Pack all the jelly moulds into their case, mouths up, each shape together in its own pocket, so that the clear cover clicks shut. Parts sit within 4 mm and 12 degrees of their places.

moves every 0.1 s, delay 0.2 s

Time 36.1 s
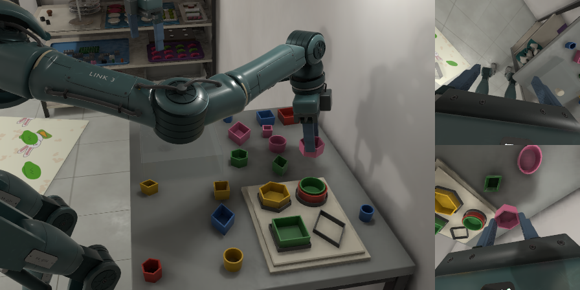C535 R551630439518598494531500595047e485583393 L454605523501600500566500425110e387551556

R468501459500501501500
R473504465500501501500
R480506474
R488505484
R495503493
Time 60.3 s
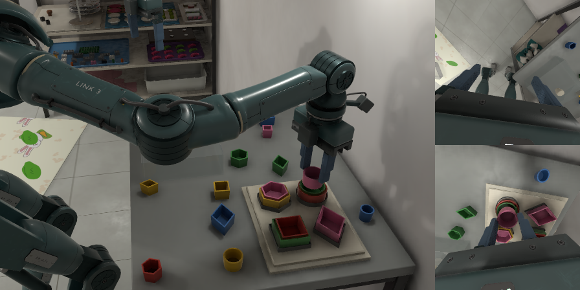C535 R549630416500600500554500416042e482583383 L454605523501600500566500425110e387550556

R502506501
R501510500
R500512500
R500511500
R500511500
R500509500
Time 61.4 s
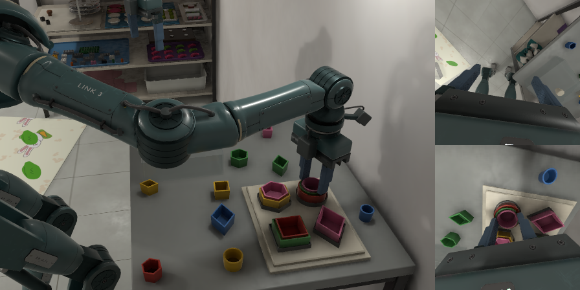C535 R550637416500600500554500416042e482586384 L454605523501600500566500425110e387550556

hold
R500501500500500500510
R500501500500500500507
R500500500
hold
R500498500
R500495500
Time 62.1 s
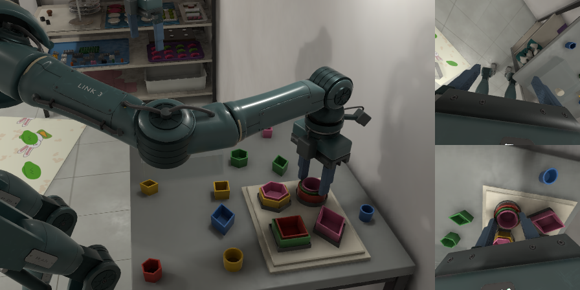C535 R550638416500600500554500416049e482586384 L454605523501600500566500425110e387550556

R496491503
R491489509
R481490517500501500500
R471495526500503500500
R464499533500504499500
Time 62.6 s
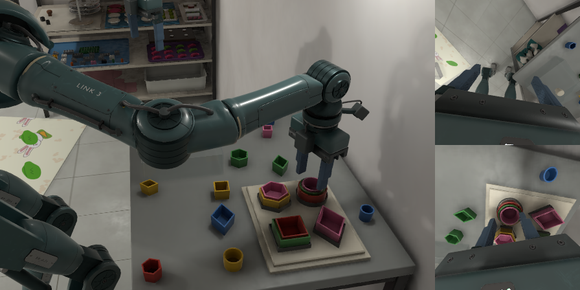C535 R548634418500600500554500416049e481585383 L454605523501600500566500425110e387550556

R460500537500503500500
R458501538500503500500
R458505539500504500500
R461510536
R467515530500503501500
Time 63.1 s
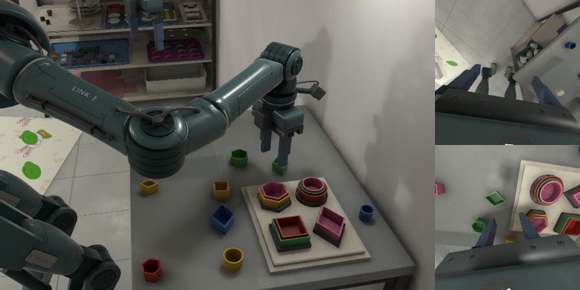C535 R531633433501600500550499414049e479586379 L454605523501600500566500425110e387550556

R476514521
R486509512
R494504506501500500500
hold
R500501500
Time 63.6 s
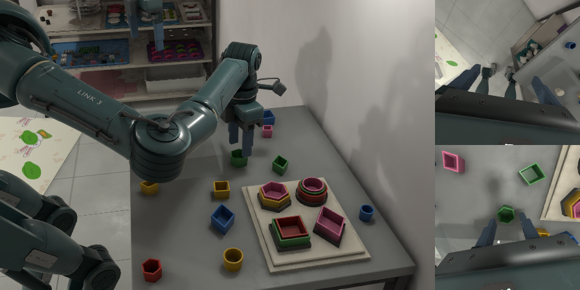C535 R513639448500600499546499411049e479591382 L454605523501600500566500425110e387550556

hold
hold
hold
R502504500
R503509499
R501510499500499500500
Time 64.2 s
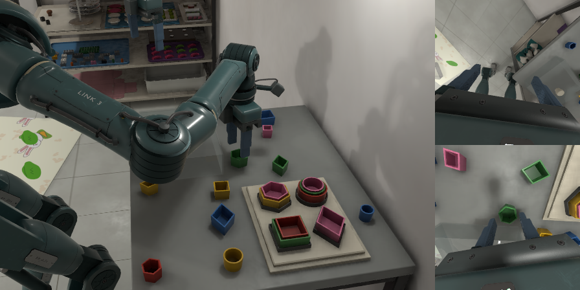C535 R513640449500600500546500411049e479591382 L454605523501600500566500425110e387550556

R500508500500499500496
R500505501
R500503500500500500496
hold
R500500500500500500496
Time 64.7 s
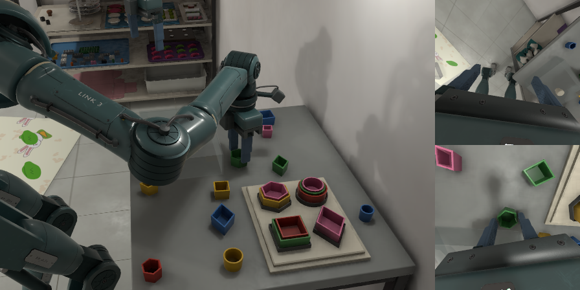C535 R513644449500600500546500411041e479593382 L454605523501600500566500425110e387550556

hold
R500500500500500500496
R500499499
R502494497
R504487493500499500500
R509478481500496500500
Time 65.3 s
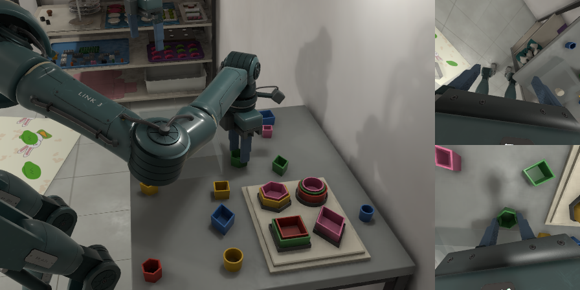C535 R513644449500600500546500411039e479592382 L454605523501600500566500425110e387550556

R515471468500494500500
R521471455500492500500
R524477448500491501500
R524487447499491501500
R522496451499491500500
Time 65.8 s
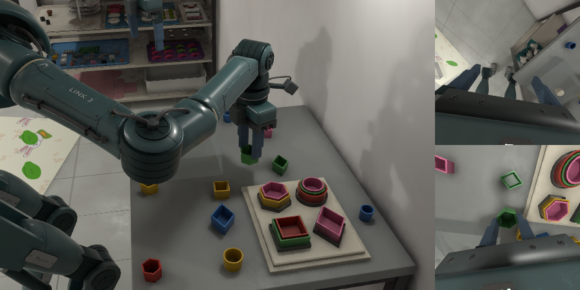C535 R518634438501600500552500415039e477585374 L454605523501600500566500425110e387550556

R517502463500493500500
R512503475500496500500
R506504487499498500500
R502503495
hold
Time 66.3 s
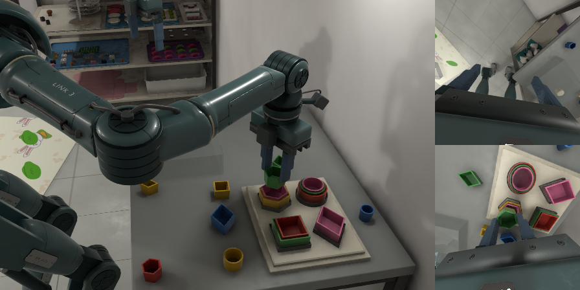C535 R530630413500600500564500424039e473577365 L454605523501600500566500425110e387550556

hold
hold
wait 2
R499503501
R497507502
R498510501
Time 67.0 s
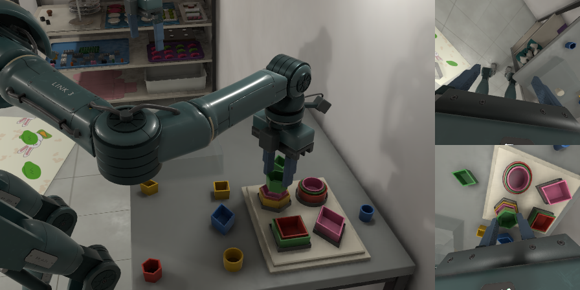C535 R530630412500600500565500424039e472577365 L454605523501600500566500425110e387550556

R499511500
R500512500
R500511500
R500508500
R500505500
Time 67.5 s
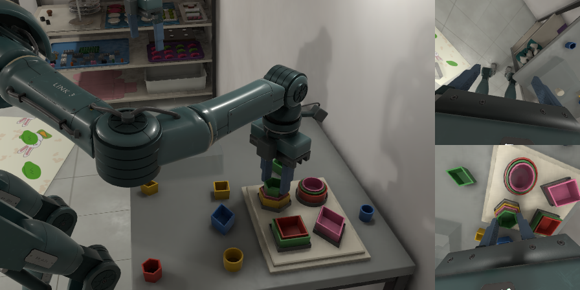C535 R529636413500600500565500424039e472578365 L454605523501600500566500425110e387550556

R500503500
hold
hold
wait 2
R500500500500500500510
R500500500500500500507
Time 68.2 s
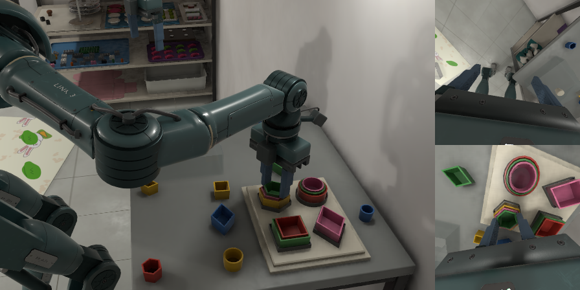C535 R529638413500600500565500424039e472579365 L454605523501600500566500425110e387550556

hold
hold
R500498500
R500495501
R500491506500502500500
R500489514500503500500
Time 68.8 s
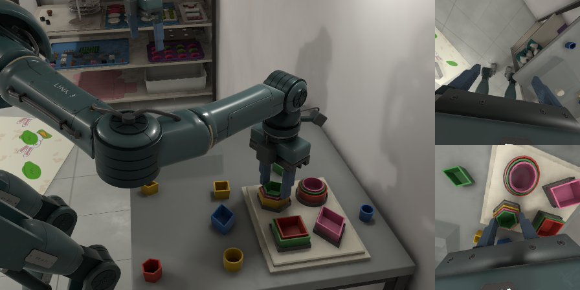C535 R529638413500600500565500424046e472578365 L454605523501600500566500425110e387550556

R501491528500504500503
R502496543500507500500
R503499555500509500500
R502500560500510500500
R502500563500511500500
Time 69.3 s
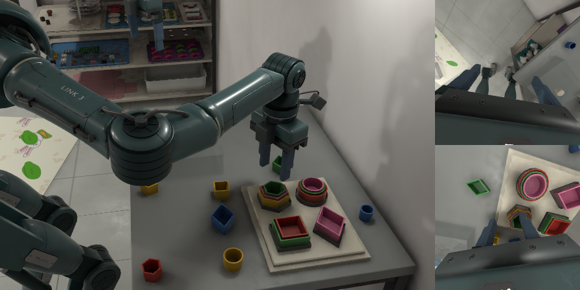C535 R530633424500600500560500420049e476583372 L454605523501600500566500425110e387550556

R502501563500511499500
R502501563500510499500
R502500563500510500500
R502502563500510500500
R502505562500510499500
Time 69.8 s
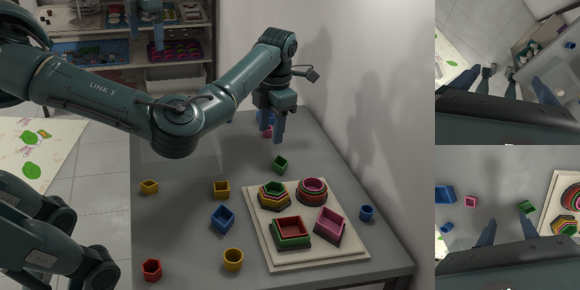C535 R531634457500600500543500410049e485591400 L454605523501600500566500425110e387550556

R501509557500509499500
R501513548500508499500
R501514535501506499500
R501510519
R501505507500501500500
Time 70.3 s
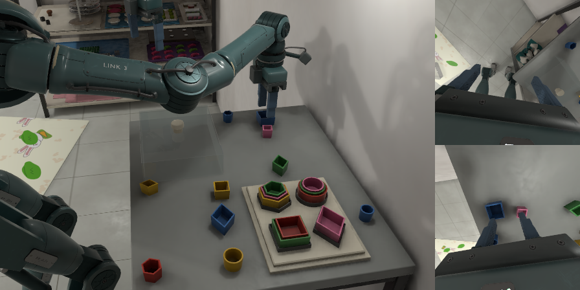C535 R533637488500600499526499404049e484589432 L454605523501600500566500425110e387550556

R501502502
hold
hold
hold
hold
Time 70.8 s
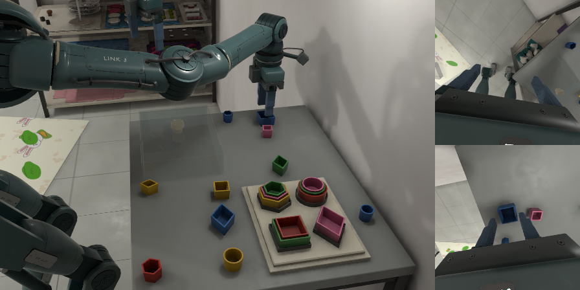C535 R533639494500600499523499403049e482587439 L454605523501600500566500425110e387550556

hold
R502504499
R503509499
R502510499
R500507500500500500496
R500505500
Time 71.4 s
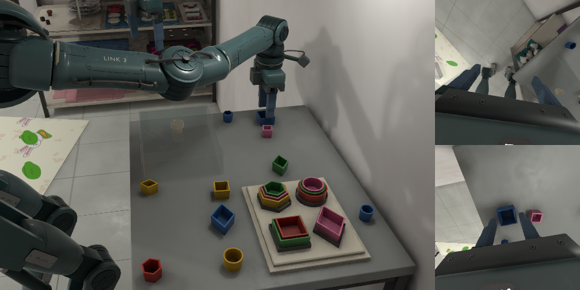C535 R534641493500600500523500403049e482588439 L454605523501600500566500425110e387550556

hold
R500501500500500500496
hold
R500500500500500500496
hold
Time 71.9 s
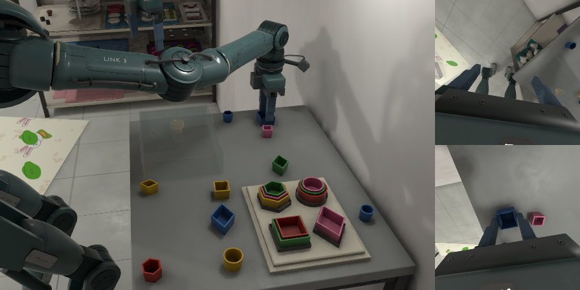C535 R534644493500600500523500403041e481589440 L454605523501600500566500425110e387550556

R500500500500500500496
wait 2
R500495500
R500487498
R501476489
R501469477501501500500
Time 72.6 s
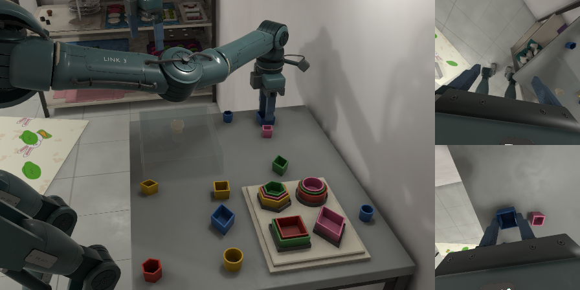C535 R534643493500600500523500403039e482588439 L454605523501600500566500425110e387550556

R501470460
R501476445500501500500e509506445
R501486435e504508440
R501495431500501501500
R501499429
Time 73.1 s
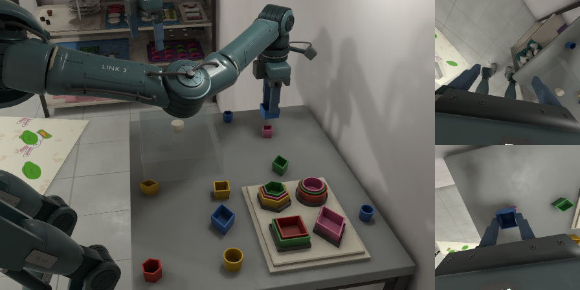C535 R534629477501600500522500403039e486588420 L454605523501600500566500425110e387551556

R501501429500501501500
R501501429
R501500429500501500500
R501500430500501500500
R501500430
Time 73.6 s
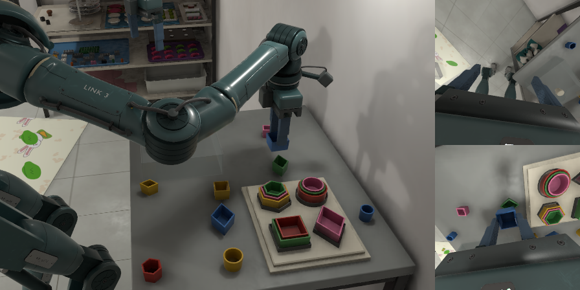C535 R534628440501600500521500402039e482588387 L454605523501600500566500425110e386551556

R501501431500501501500
R501503433
R500505441499501500500
R500505453
R500503470
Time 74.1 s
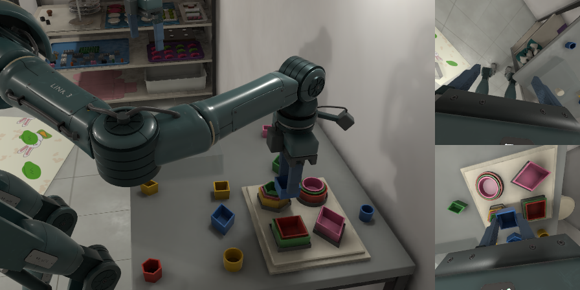C535 R534629402500600501519501402039e471576363 L454605523501600500566500425110e386551556

R500502484
hold
hold
R500500500
hold
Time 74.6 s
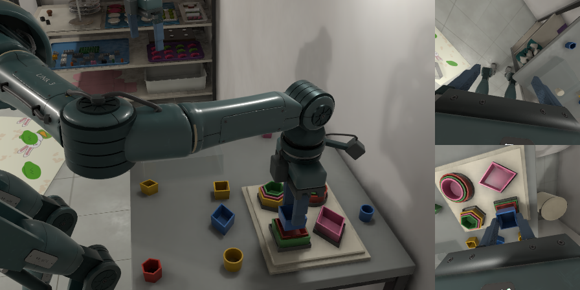C535 R534630388500600500519500402039e466568357 L454605523501600500566500425110e386551556

hold
R500505500
R501510501500501500500
R501514501
R501514500
R500512499
R499508500
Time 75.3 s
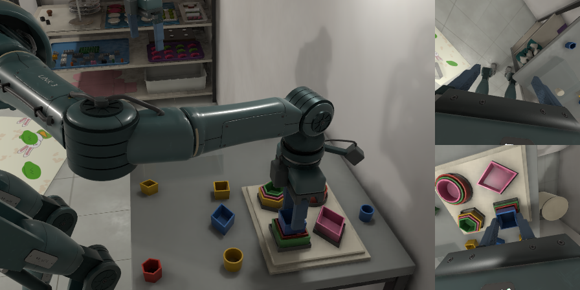C535 R535634388500600500518500402039e467570358 L454605523501600500566500425110e387551556

hold
R500501500
hold
hold
hold
